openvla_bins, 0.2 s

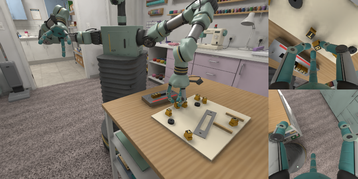R -429 -241 735, 9 95 -29, -92 19 34, 142, tips 0 -82 147, 71 41 147, -71 41 147. L 215 59 668, 1 90 44, 26 42 -87, 25, tips 0 30 147, 14 -8 147, -13 -8 147. Base. Camera 1166, -1 -90 -43

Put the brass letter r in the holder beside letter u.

128 128 128 128 128 128 255 128 128 128 128 128 128 128 128 128 128 128 128 128 128 128 32 128 128 128 126 129 128 130 129 128 128 128 128
